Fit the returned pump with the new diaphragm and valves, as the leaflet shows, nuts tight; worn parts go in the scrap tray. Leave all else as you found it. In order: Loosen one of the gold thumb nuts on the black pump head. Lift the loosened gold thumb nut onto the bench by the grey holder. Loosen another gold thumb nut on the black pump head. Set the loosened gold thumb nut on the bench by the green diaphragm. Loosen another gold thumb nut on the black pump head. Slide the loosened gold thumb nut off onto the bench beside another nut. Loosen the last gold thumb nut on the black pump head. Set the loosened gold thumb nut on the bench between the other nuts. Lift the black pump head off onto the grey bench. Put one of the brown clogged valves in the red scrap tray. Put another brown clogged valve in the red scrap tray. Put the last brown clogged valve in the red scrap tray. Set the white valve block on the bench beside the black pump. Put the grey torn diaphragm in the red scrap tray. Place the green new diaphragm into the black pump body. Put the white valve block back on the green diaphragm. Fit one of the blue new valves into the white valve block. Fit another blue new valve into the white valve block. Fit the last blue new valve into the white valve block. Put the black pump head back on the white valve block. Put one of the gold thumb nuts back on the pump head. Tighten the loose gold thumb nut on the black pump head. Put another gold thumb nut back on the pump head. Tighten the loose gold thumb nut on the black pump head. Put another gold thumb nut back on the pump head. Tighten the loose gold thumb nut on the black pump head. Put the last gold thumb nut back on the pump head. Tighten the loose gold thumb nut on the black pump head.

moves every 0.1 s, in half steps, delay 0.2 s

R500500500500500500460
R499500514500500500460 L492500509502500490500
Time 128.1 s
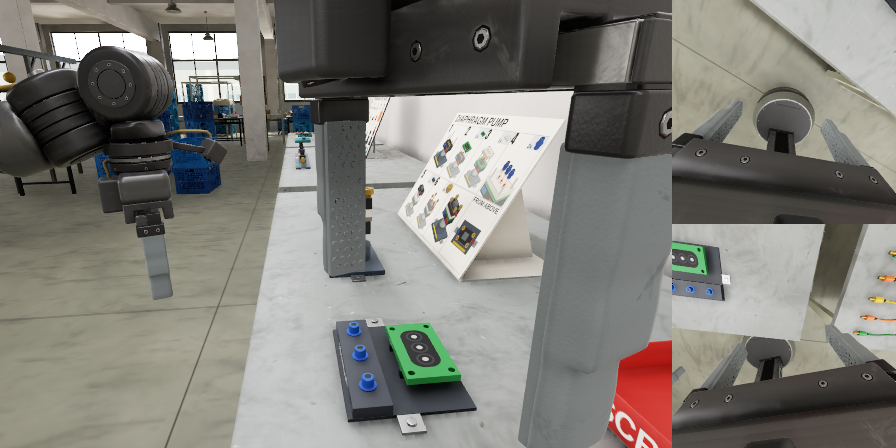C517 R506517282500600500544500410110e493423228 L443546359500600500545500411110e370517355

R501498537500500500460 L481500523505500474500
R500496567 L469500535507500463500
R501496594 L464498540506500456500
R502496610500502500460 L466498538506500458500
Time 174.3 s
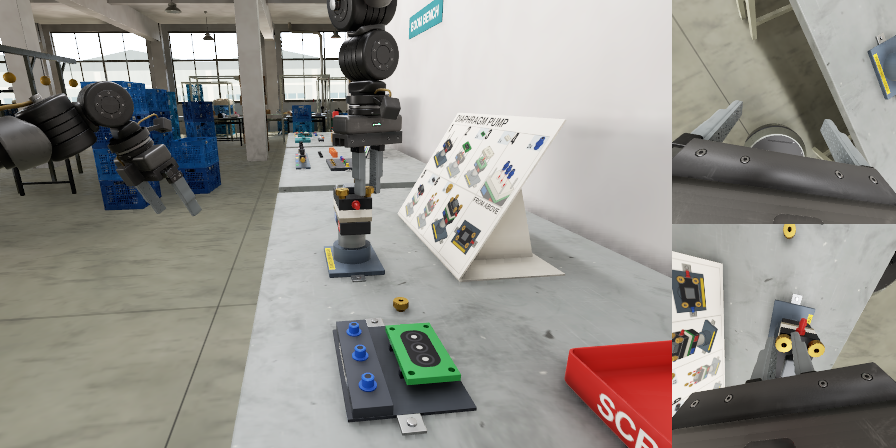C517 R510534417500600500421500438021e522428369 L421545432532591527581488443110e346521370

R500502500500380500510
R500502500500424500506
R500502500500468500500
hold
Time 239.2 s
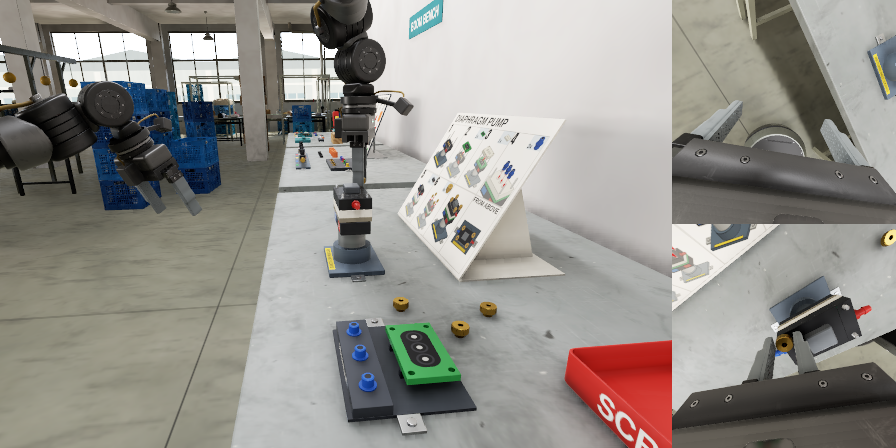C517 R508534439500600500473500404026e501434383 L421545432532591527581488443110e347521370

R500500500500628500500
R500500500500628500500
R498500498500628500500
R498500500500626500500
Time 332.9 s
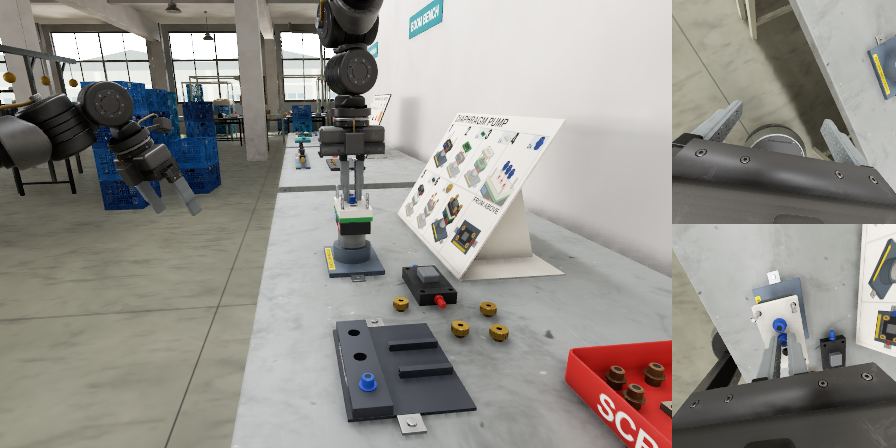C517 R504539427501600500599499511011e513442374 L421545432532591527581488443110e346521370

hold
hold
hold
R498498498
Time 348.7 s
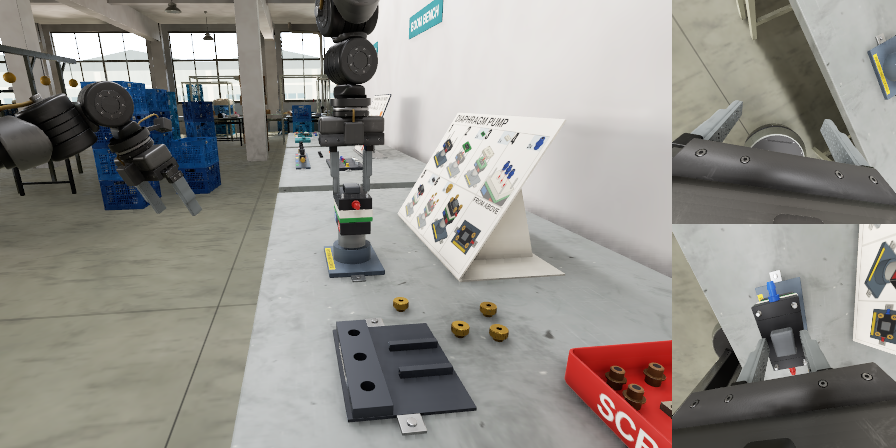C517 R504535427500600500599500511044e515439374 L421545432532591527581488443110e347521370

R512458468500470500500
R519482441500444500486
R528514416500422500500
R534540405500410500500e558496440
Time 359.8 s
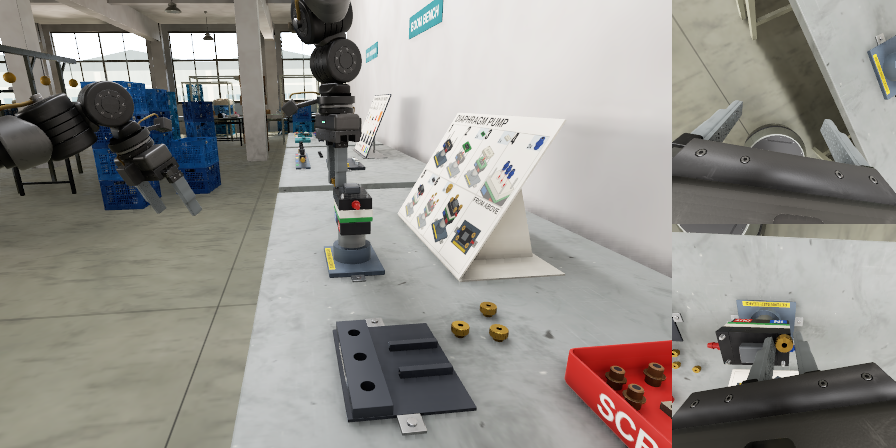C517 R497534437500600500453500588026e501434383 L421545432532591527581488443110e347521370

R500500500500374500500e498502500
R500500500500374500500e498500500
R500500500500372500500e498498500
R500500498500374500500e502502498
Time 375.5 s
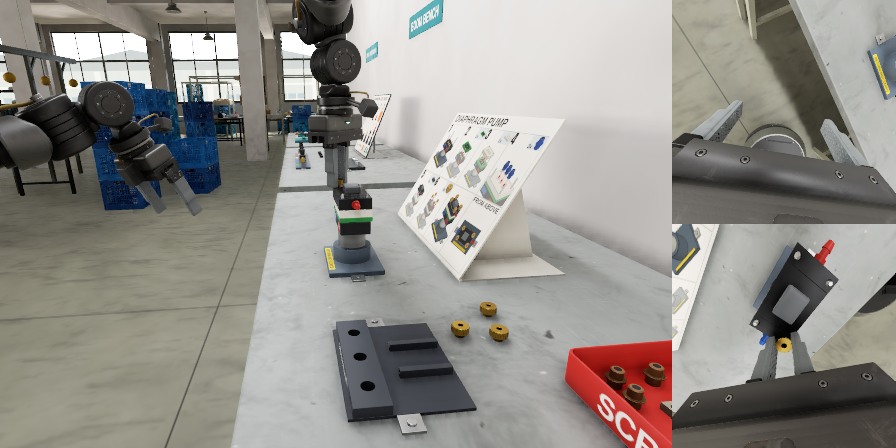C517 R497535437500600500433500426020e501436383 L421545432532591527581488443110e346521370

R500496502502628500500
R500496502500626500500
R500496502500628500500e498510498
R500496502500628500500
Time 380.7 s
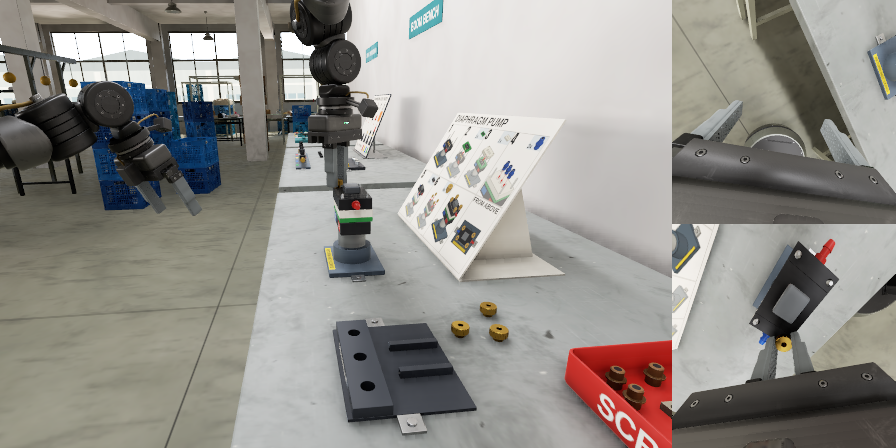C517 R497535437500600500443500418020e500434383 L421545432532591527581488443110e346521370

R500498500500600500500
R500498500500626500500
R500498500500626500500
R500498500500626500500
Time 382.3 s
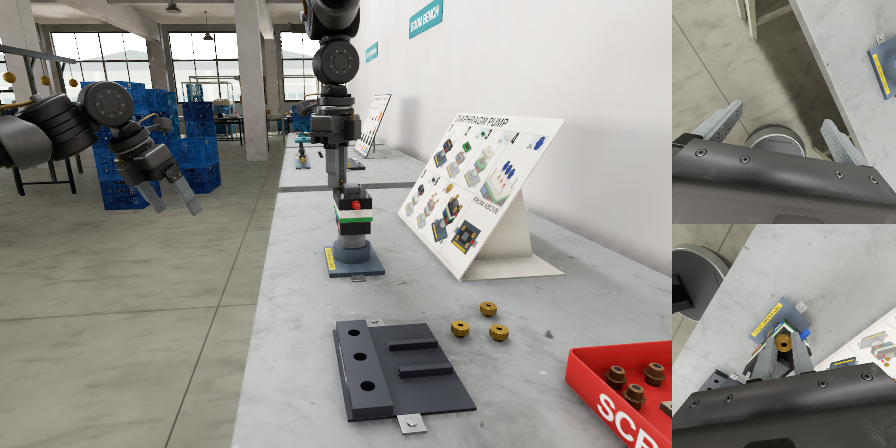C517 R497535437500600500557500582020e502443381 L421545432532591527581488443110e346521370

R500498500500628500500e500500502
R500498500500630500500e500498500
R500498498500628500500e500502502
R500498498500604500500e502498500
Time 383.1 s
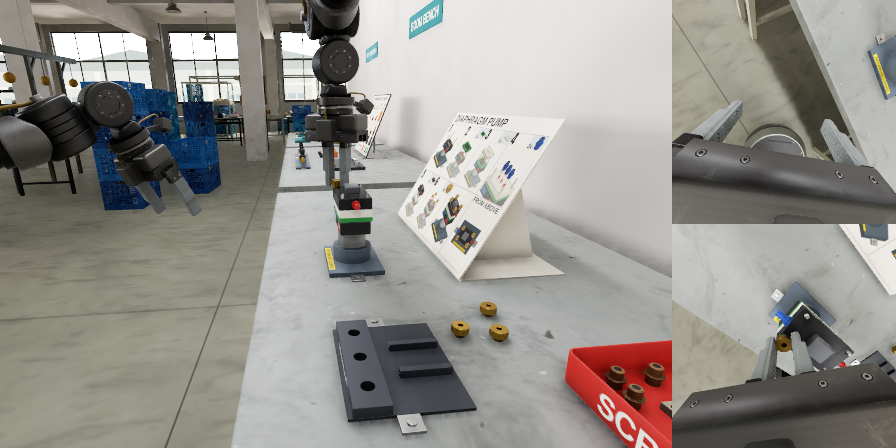C517 R497535437500600500584500446021e501443381 L421545432532591527581488443110e346521370

hold
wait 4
R498498500500500500510
R498498500500500500506
hold
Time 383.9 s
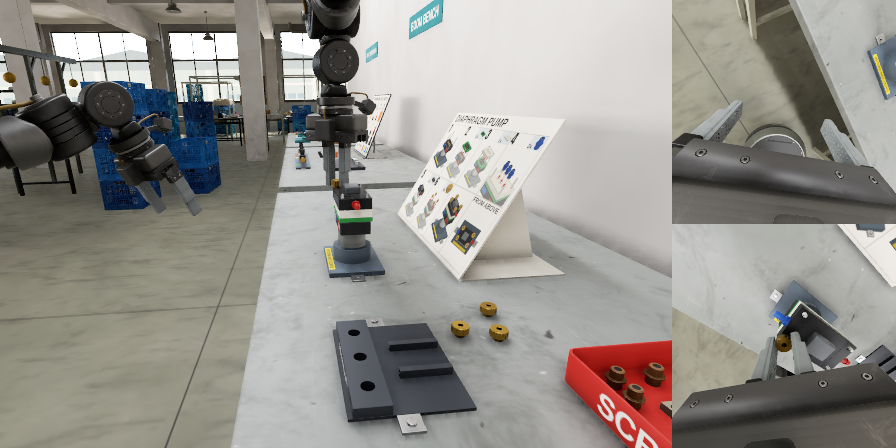C517 R497535437500600500582500443020e501444381 L421545432532591527581488443110e347521370

R500500500
R500500500500474500500
R500500500500426500500
R500500500500388500500e499474506
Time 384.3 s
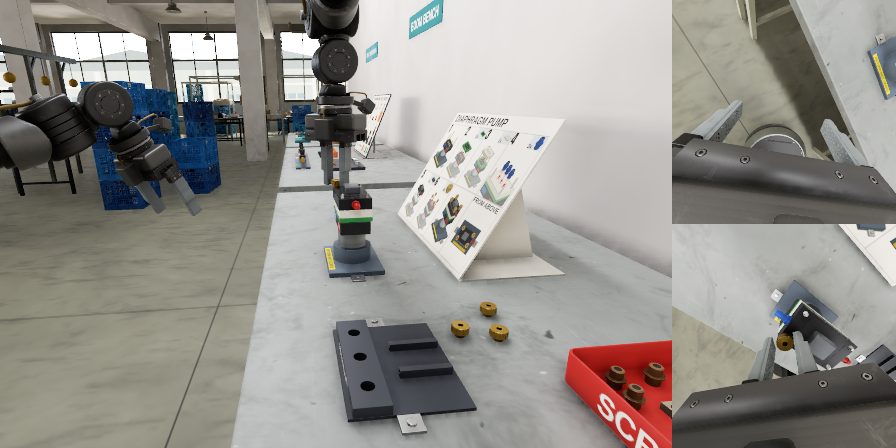C517 R497535437500600500583500444026e501444381 L421545432532591527581488443110e346521370

R500500500500374500500
R500498500500374500500
R498500498500374500500
R500500500500374500500
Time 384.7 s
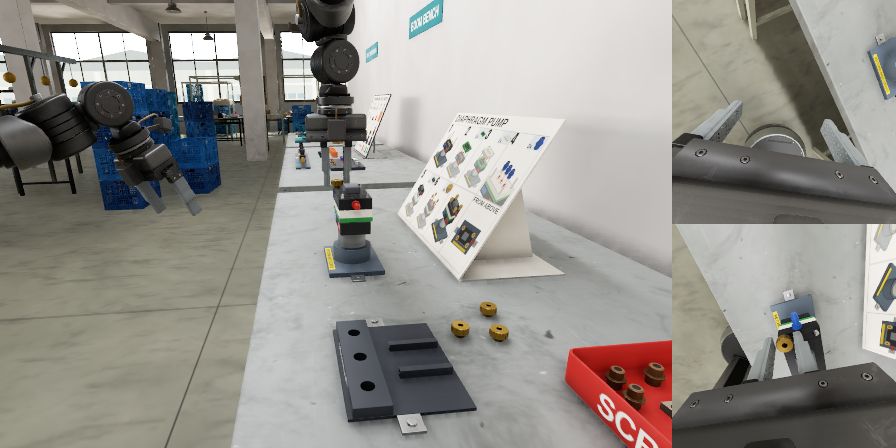C517 R497535437500600500599500517026e501439382 L421545432532591527581488443110e346521370

R500500500500374500500
R500498500500374500500e497484504
R500500500500374500500e500496500
R500500500500400500474
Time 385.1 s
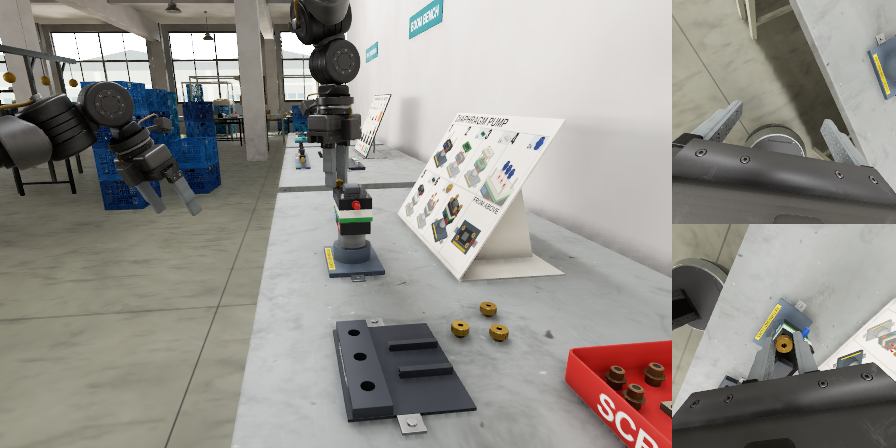C517 R497535437500600500549500587026e500435383 L421545432532591527581488443110e346521370

R500500500500448500500
hold
hold
hold
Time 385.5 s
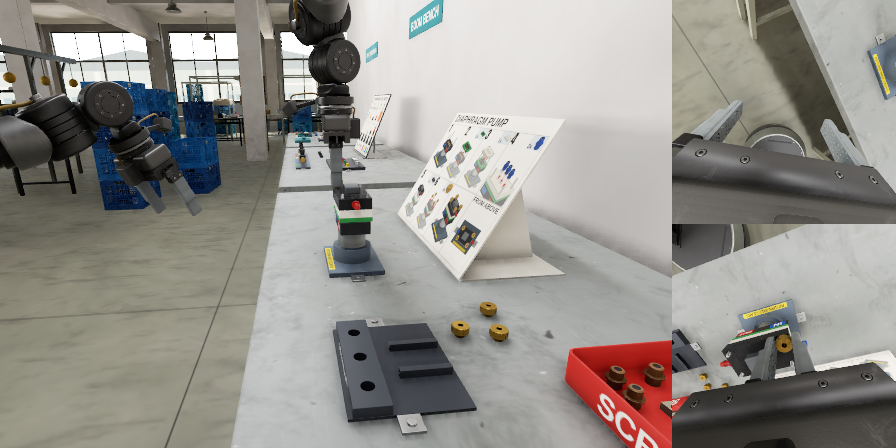C517 R497535437500600500494500600021e500433383 L421545432532591527581488443110e346521370

hold
R500500500500526500500
R500500502500572500500
R502500502500610500500
R500500500500624500500
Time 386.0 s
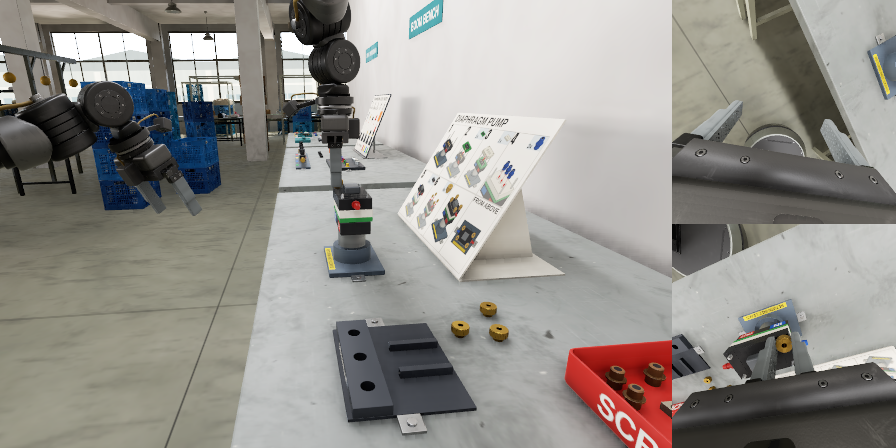C517 R497535437500600500506500600021e500434383 L421545432532591527581488443110e347521370

R500500500500602500500
R500500500500552500500
hold
hold
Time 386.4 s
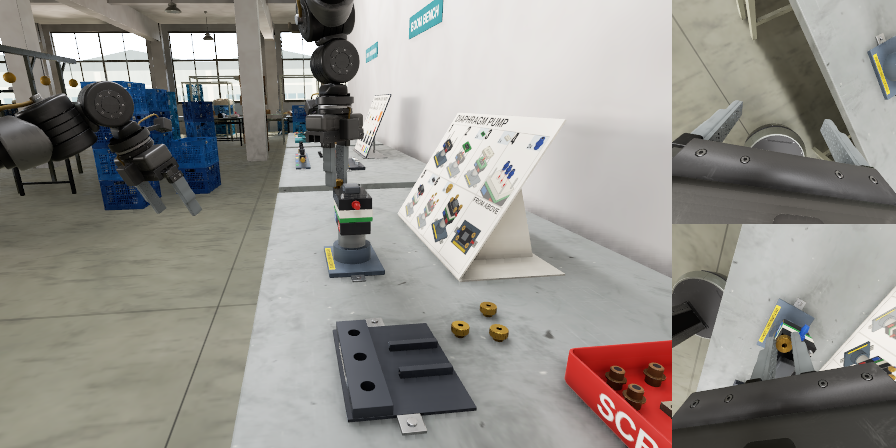C517 R497534437500600500570500571021e501439382 L421545432532591527581488443110e347521370

hold
hold
R500502498
R502502498500502500500
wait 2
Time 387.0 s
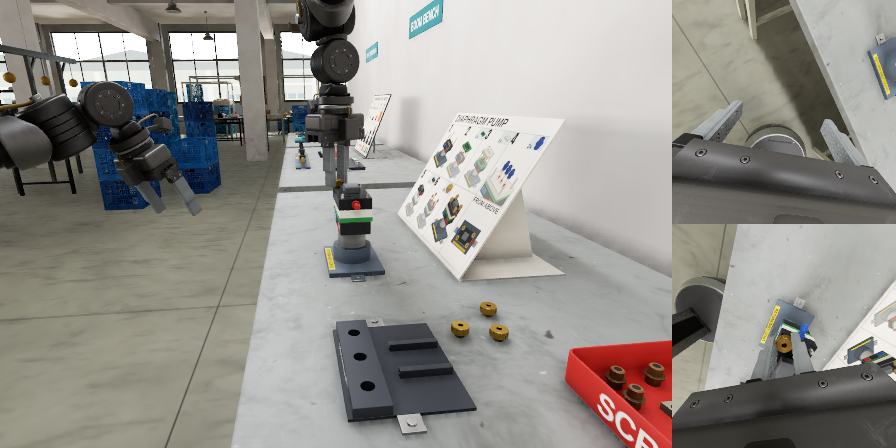C517 R497534437500600500572500569020e501440382 L421545432532591527581488443110e347521370

hold
R502502498500550500500
R502502498500600500500
R500502498500624500500
R500502498500618500500e500512498
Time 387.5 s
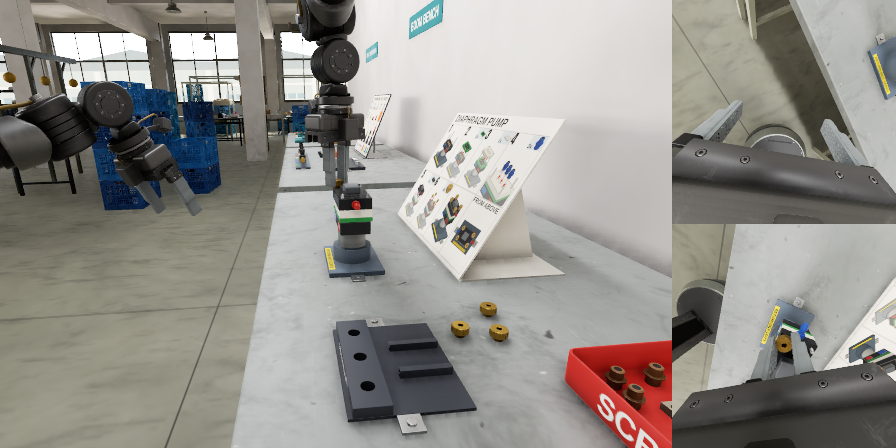C517 R497534437500600500579500561021e502440382 L421545432532591527581488443110e346521370

R500502500500580500500
hold
hold
R500502500
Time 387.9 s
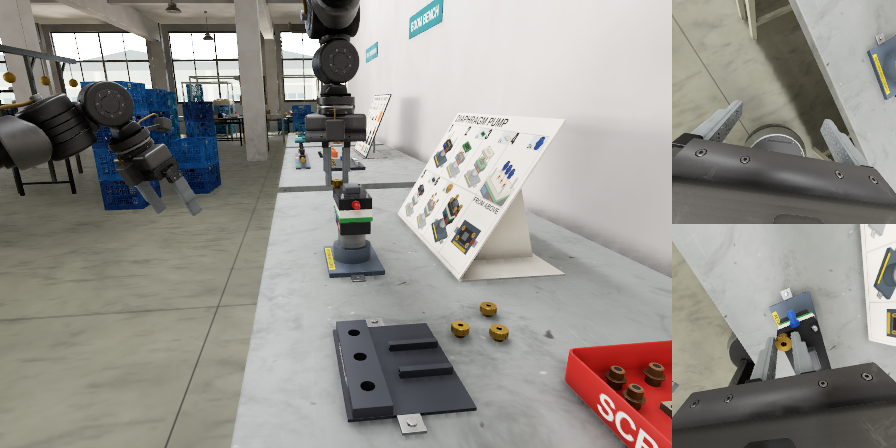C517 R497535437500600500600500491021e502443381 L421545432532591527581488443110e346521370

hold
R500502500500526500500
R500502500500574500500e498502502
R500502500500584500500
R500502500500554500500
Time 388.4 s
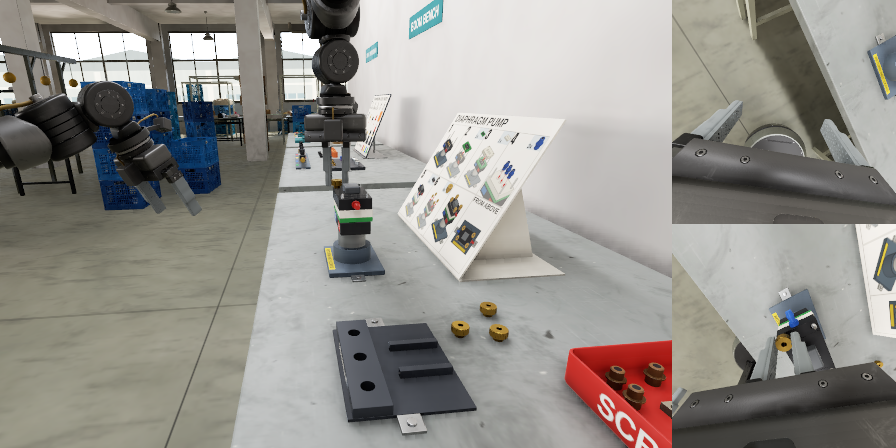C517 R497535437500600500599500483020e502444381 L421545432532591527581488443110e346521370

hold
hold
hold
R500500500500500500510
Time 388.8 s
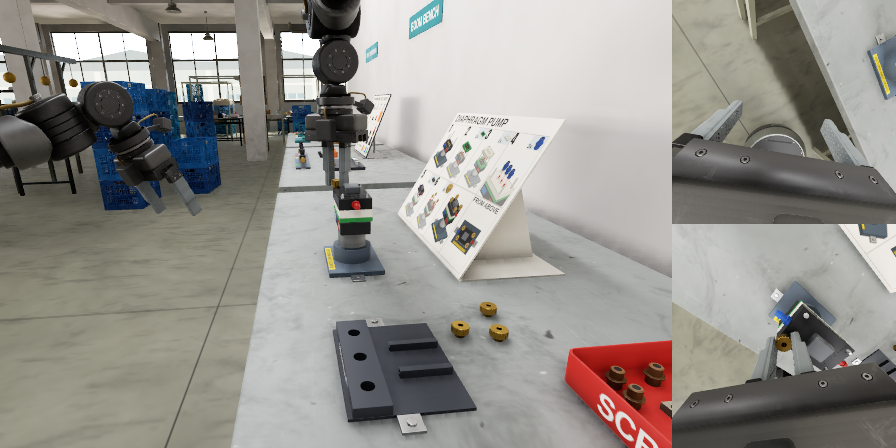C517 R497535437500600500585500447020e501444381 L421545432532591527581488443110e346521370

R500500500500500500508
hold
hold
hold
hold
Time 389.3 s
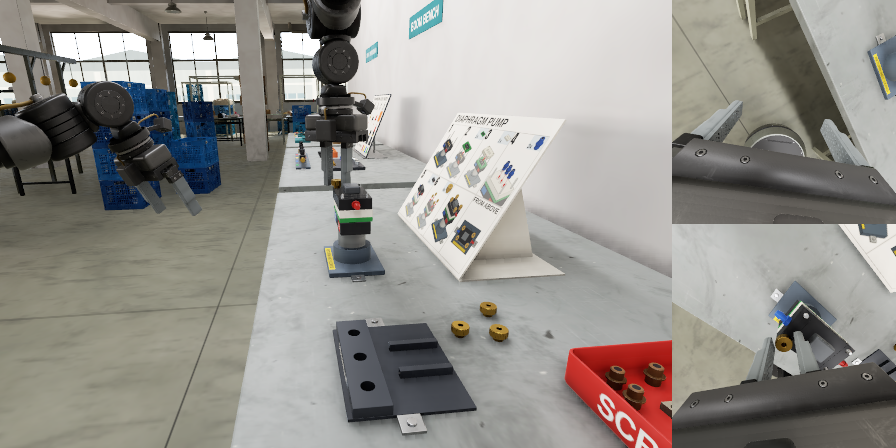C517 R497535437500600500585500447028e501444381 L421545432532591527581488443110e346521370

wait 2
R500476498500496500500e513472498
R506454489500490500500e532450492
R521454463500470500500e560448473
R535478431500444502500e585466447
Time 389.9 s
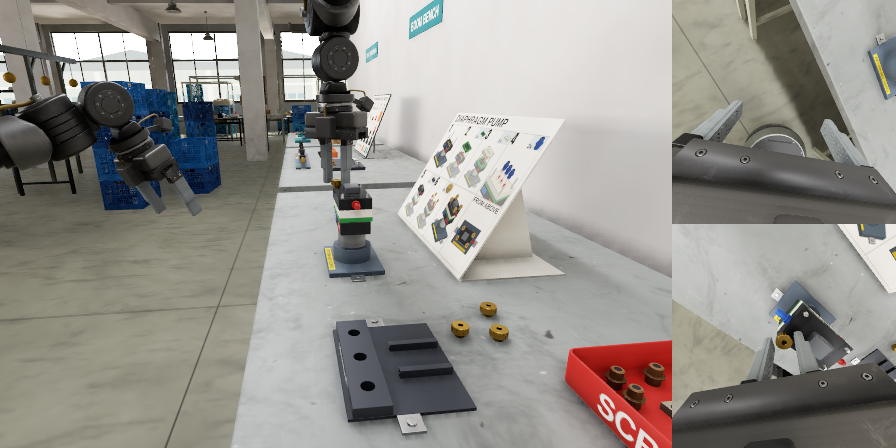C517 R497532437500600500586500449028e502443381 L421545432532591527581488443110e346521370

R550500406500422502500e596474431
R559518391500410500500
R559528389500406500500
R555540390498408500500
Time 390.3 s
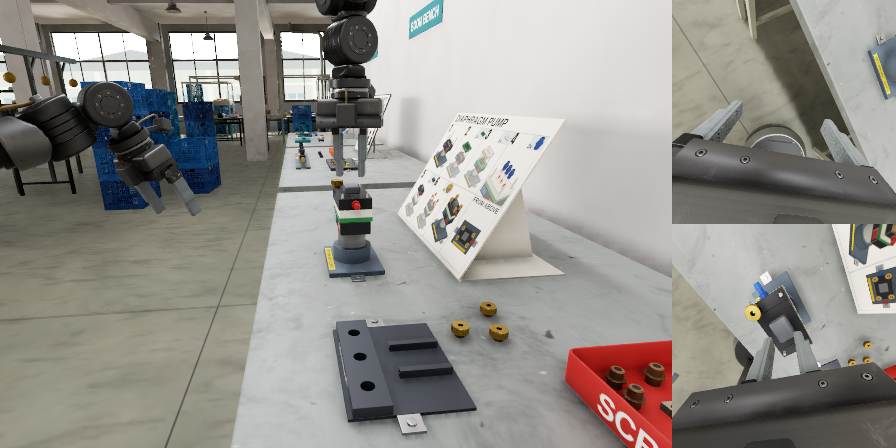C517 R505528423500600500599500489028e518434372 L421545432532591527581488443110e347521370

R552548394498410500500
R551556400500412502500e550508428
R553562400500414502500
R553566400500414500500e541528422
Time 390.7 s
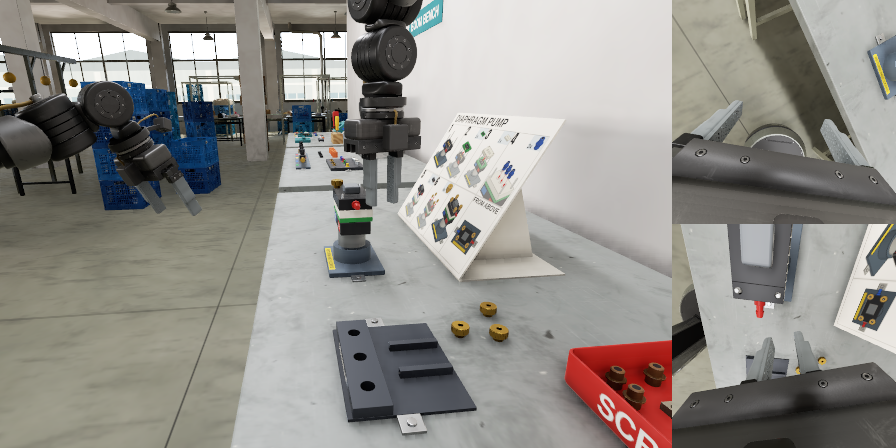C517 R516537401501600500586499551028e533434355 L421545432532591527581488443110e347521370

R551566400500414500500e539540414
R551566400500414500500e533546411
R551562404500418500500e527544409
R547560411500424500500e519538422
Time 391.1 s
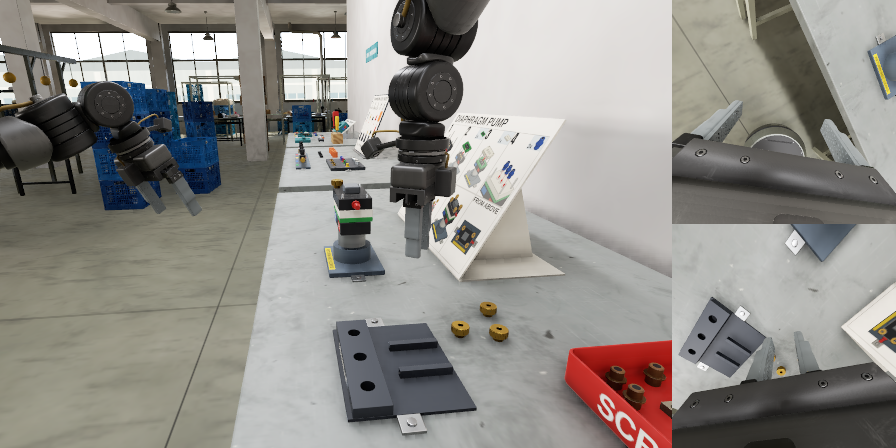C517 R527550380500600500541500591028e542439339 L421545432532591527581488443110e347521370

R537544434500440500500e511528441
R522528457500460498500e506520458
R510514479500480498500
hold
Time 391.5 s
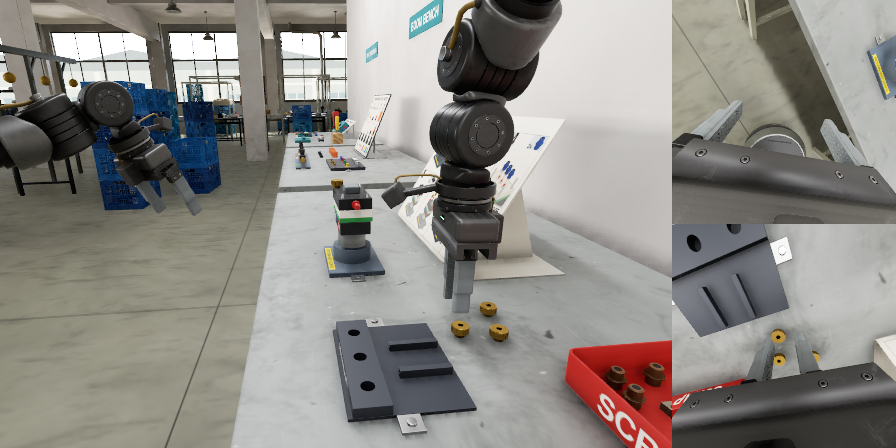C517 R536561365500600500495500600028e546446324 L421545432532591528581488443110e347521370

hold
hold
R500500500
R500504500
R500520500
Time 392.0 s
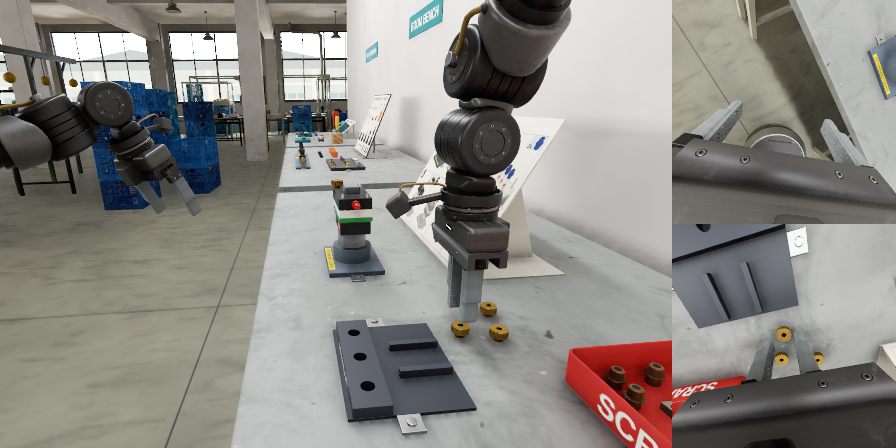C517 R537562363500600500489500599028e547448321 L421545432532591527581488443110e346521370

R500538500
R500538500
R500528500
hold
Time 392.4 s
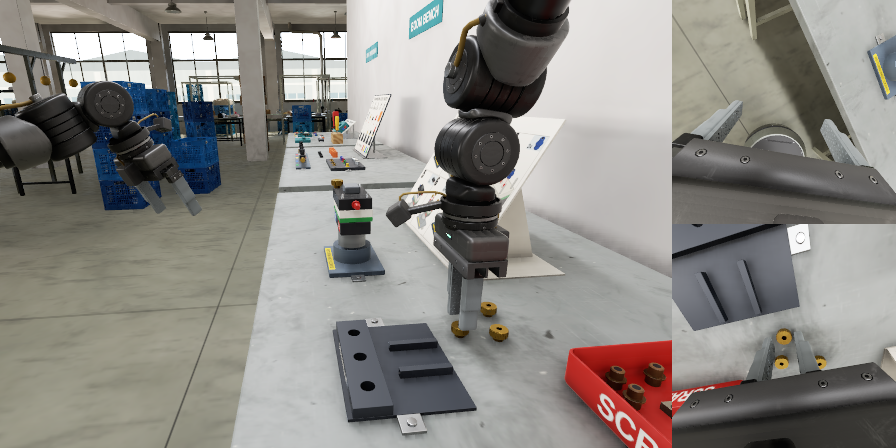C517 R537566363500600500489500599028e546451322 L421545432532591527581488443110e346521370

R498504500
hold
R500500500500500500471
R500500500
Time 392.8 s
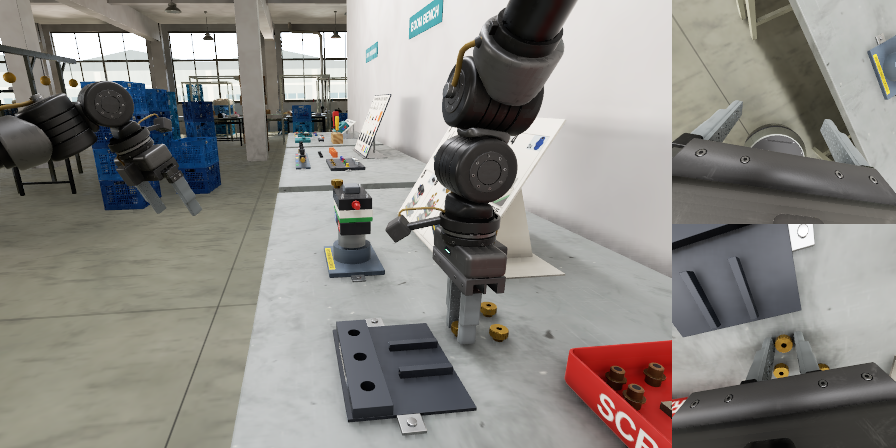C517 R537570363500600500489500599028e545453323 L421545432532591527581488443110e346521370

hold
hold
hold
hold
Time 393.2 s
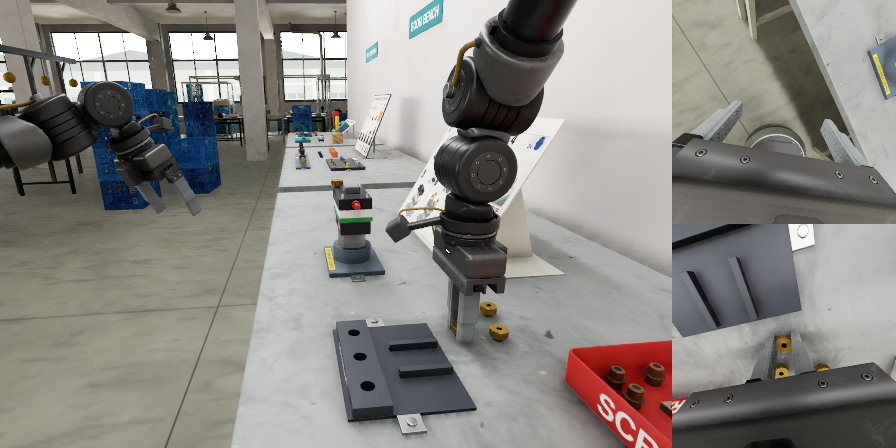C517 R537570363500600500489500599021e545453323 L421545432532591527581488443110e346521370

R490484519500466500500
R481468537500432500500
R473456556500402500500e494474544
R470450564500388500500e491474547
R467446567500380500500e490468551
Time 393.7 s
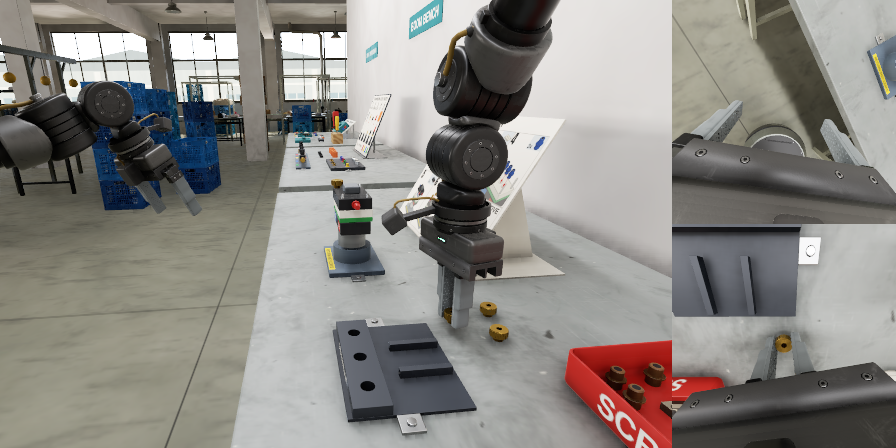C517 R535566367500600500459500591020e545451326 L421545432532591528581488443110e346521370

R465448565500378500500e487462557
R467448565500378500500e483468556
R467446567498378500500e479462555
R467446567498378500500e474460562
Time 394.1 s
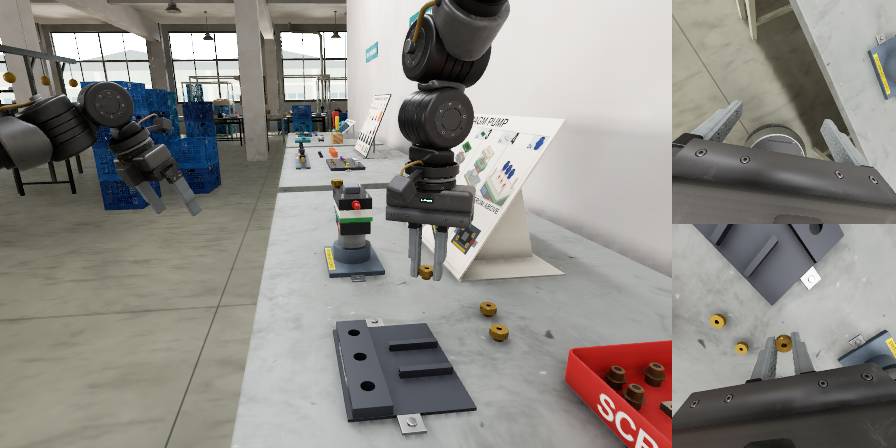C517 R528555381500600501405500530020e542444336 L421545432532591528581488443110e346521370

R467448565500378500500e476466554
R467448567500378500500
R467450567500378500500
R469452567500378500500
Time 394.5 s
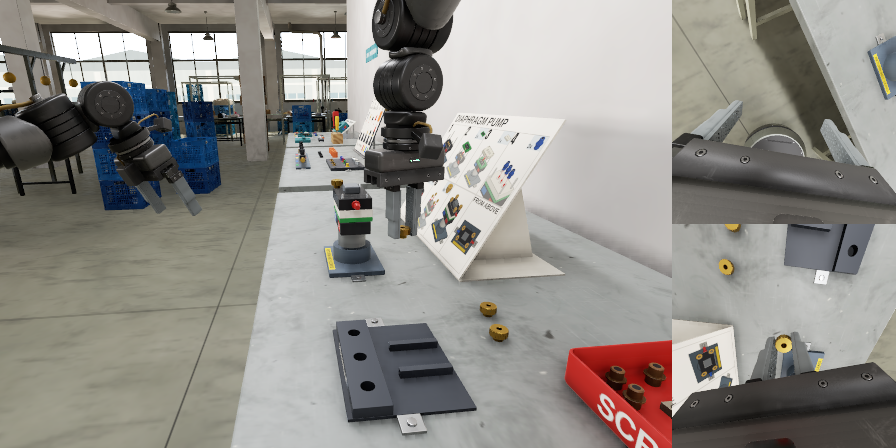C517 R521544394500600500415500447020e538437348 L421545432532591527581488443110e346521370

R467456565500380500500
R467456565500380500500
R470460564500384500500
R477480549500410500500
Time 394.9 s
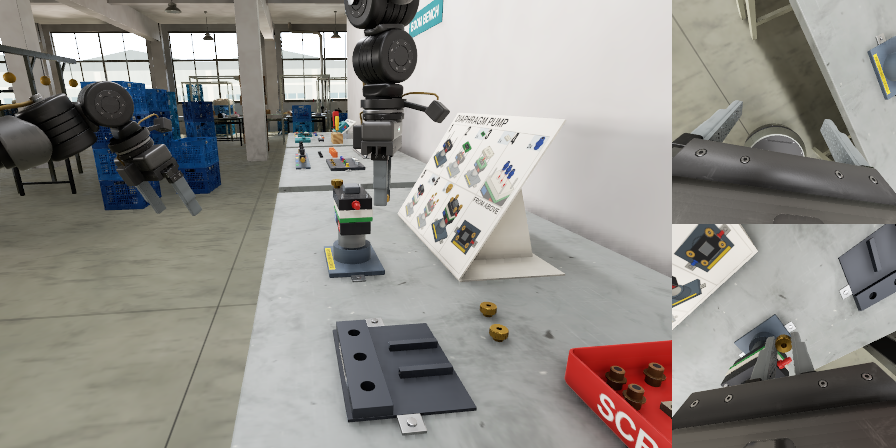C517 R515535408500600500485500401020e530428360 L421545432532591527581488443110e346521370

R484502530500442500500
R493510513500472500500
R499506504500490500500
hold
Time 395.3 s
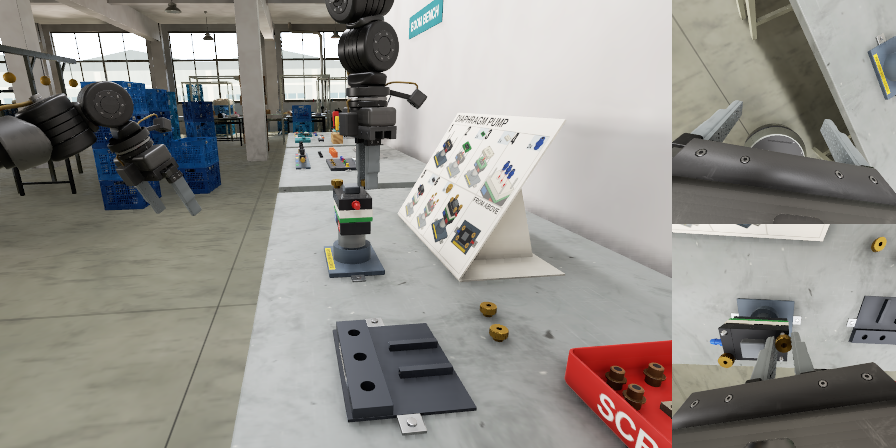C517 R510532417500600500540500408020e521422369 L420545432532591527581488443110e346521370

hold
hold
R498508500
R500516500
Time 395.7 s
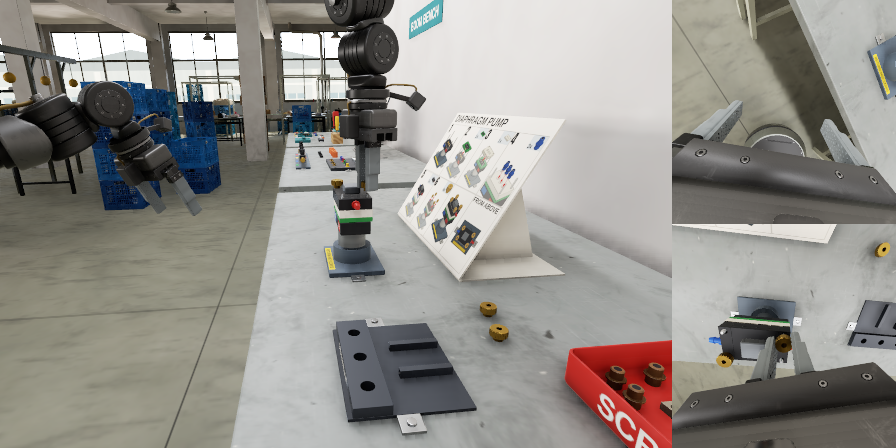C517 R510532417500600500542500409020e520422370 L421545432532591527581488443110e346521370

R500514500
hold
hold
hold
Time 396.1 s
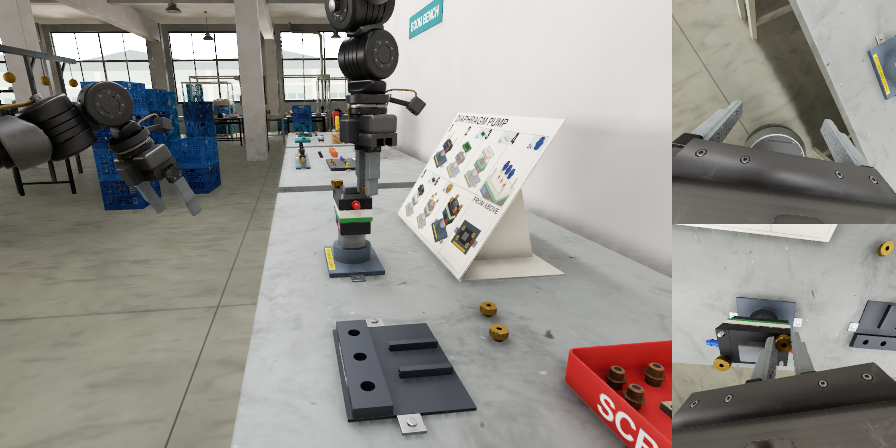C517 R510534417500600500542500409020e520424370 L421545432532591527581488443110e346521370

R498502500500548500500
R498502500500598500500
R498502500500626500500
R498502500500628500500
R500502500500628500500
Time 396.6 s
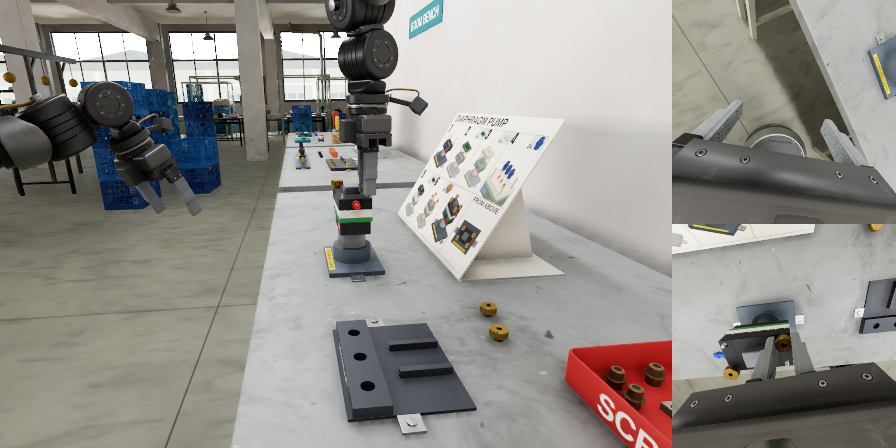C517 R510534417500600500511500401020e521426369 L421545432532591527581488443110e346521370

R500500500500628500500
R500500500500630500500e508526489
R500500500500628500500
R500500500500628500500
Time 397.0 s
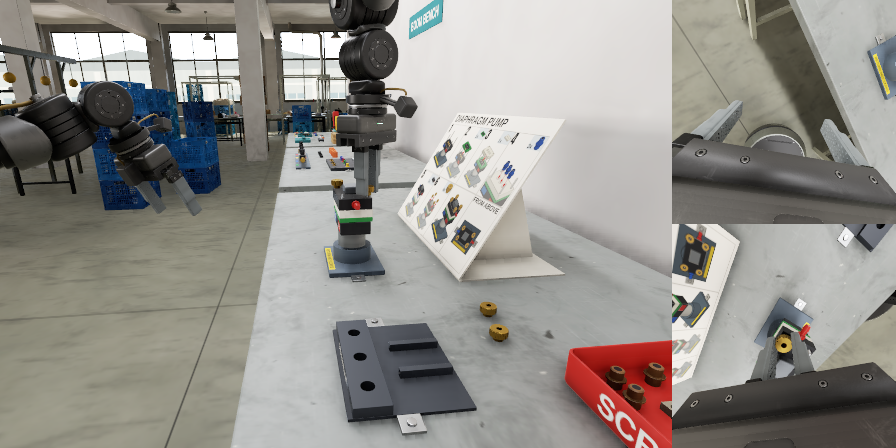C517 R510534417500600500429500429020e523433367 L421545432532591527581488443110e346521370

R498500500500628500500
R498500500500628500500
R498500500500626500500
R498500500500628500500e501518494
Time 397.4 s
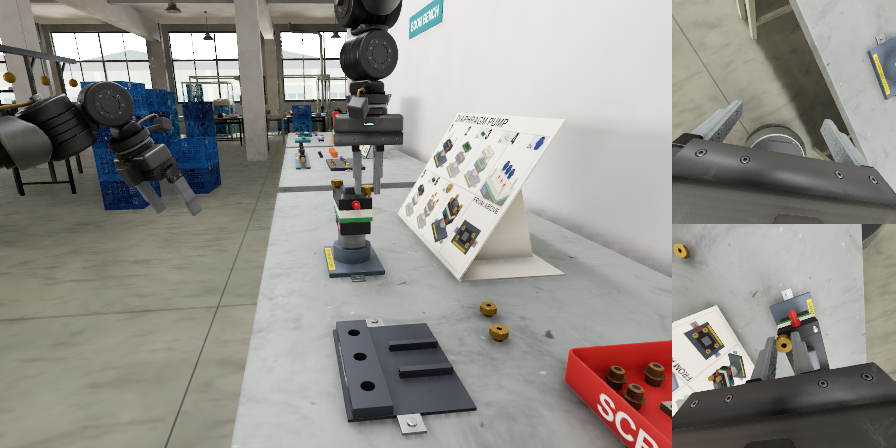C517 R510534417500600500401500512020e525438365 L421545432532591527581488443110e347521370

R498500500500628500500e500508498
R498500500500628500500e500500500
R498500500500628500500e500498500
R498498500500628500500e500498502
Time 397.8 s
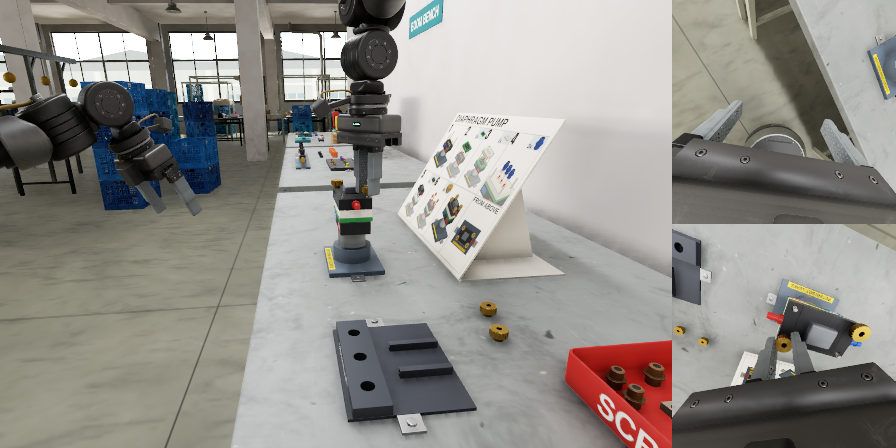C517 R510534417500600500447500585020e525442363 L421545432532591527581488443110e347521370

R498498500500628500500e500498502
R498498500500626500500e500502498
R498498500500626500500e500500500
R498498500500626500500e500496500
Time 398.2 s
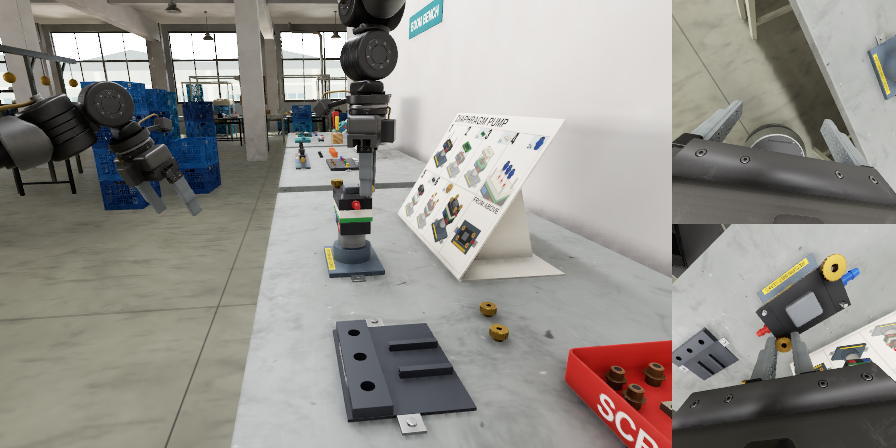C517 R510534417500600500534500594020e525442363 L421545432532591527581488443110e347521370

R498498500500626500500e500498500
R498498500500626500500e500498500
R498498500500628500500e500500498
R500498500500628500500e500496500
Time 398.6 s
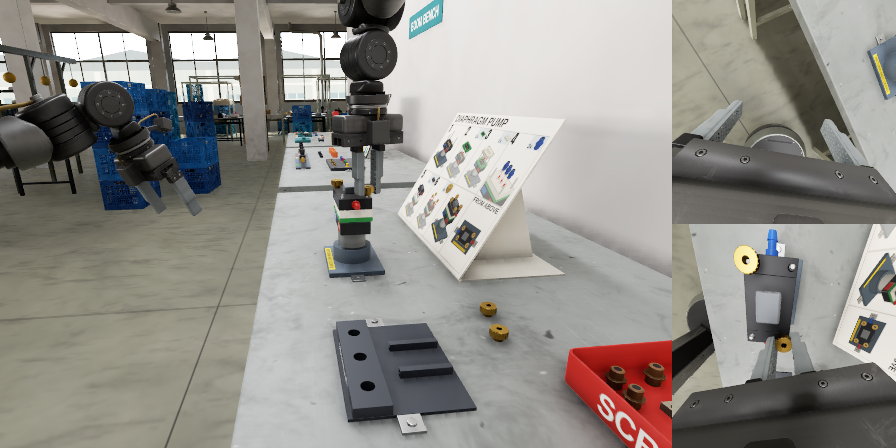C517 R510534417500600500595500532020e525442363 L421545432532591527581488443110e347521370

R500498500500618500510
R500498500500576500506
R500498500500532500500
hold
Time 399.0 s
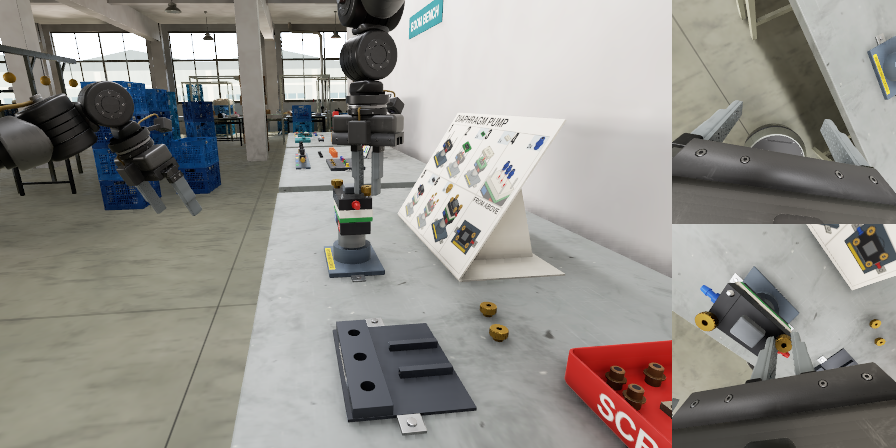C517 R510534417500600500585500448025e525442363 L421545432532591527581488443110e347521370

R500500500500492500500
R500500500500450500500
R500500500500404500500e499476506
R498500500500378500500
